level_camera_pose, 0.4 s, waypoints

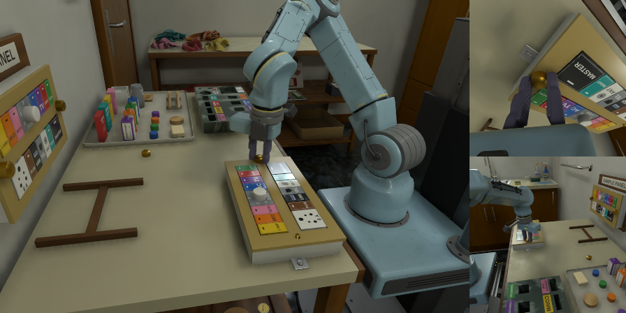R 71 337 609, 0 100 0, 88 0 -48, 21. Camera 388, 1 48 87, 100 -2 0
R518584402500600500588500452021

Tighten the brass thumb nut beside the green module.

R516584401501600501521501402012
